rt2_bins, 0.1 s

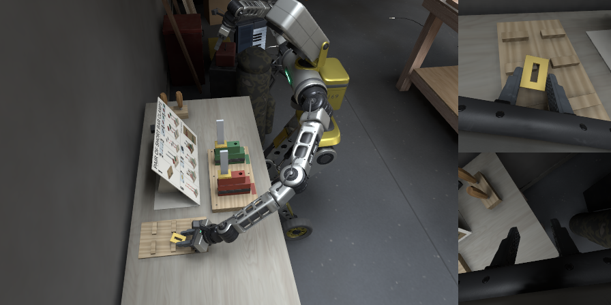R 386 -358 331, 40 -15 -91, -34 -94 0, 49. L 595 532 30, 81 -22 -54, -32 -94 -10, 37. Base. Camera 463 1091 1102, -6 -67 -74, -100 9 -1

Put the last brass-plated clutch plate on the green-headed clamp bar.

0 128 128 128 128 128 128 142 128 126 143 128 128 128 255 128 128 128
